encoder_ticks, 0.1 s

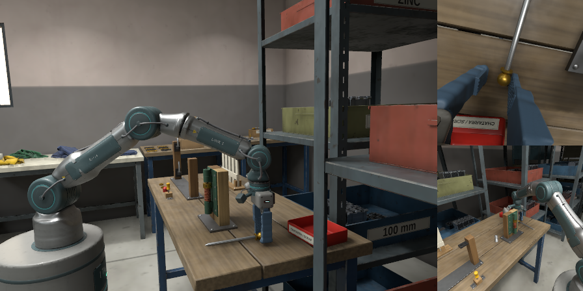R joints 14 50 64 0 66 -19, 707 -174 13, 0 0 -100, -9 100 0, 42. Torso joints 24. Camera 469 -1078 415, 12 99 -12, 99 -13 -3
2212,2617,2775,2047,2796,1829,42,24

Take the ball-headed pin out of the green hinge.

2209,2604,2775,2045,2807,1833,46,24
